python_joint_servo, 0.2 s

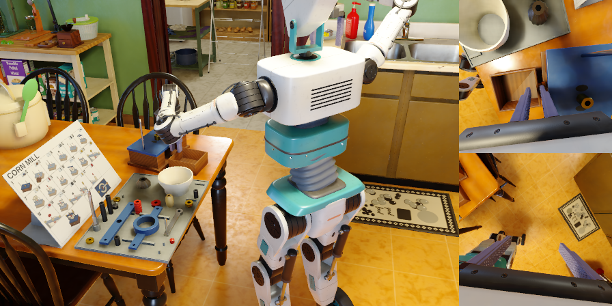R joints -9 128 32 100 -49 100 -152, 364 -355 1215, 0 0 -100, 0 -100 0, 128. L joints 54 38 -52 77 60 -96 154, 534 294 839, 0 0 -100, 81 58 0, 24. Torso joints 392. Base. Camera -1011 911 1732, 76 -43 -49, -51 -86 -3
right.servo_j([-0.160, 2.229, 0.564, 1.751, -0.857, 1.742, -2.650])
right.gripper.move(0.128)
left.servo_j([0.940, 0.666, -0.909, 1.348, 1.049, -1.673, 2.681])
left.gripper.move(0.024)
torso.move(0.392)
base.move(0.000, 0.000, 0.000)

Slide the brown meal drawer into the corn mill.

left.servo_j([0.913, 0.657, -0.914, 1.326, 1.031, -1.635, 2.669])
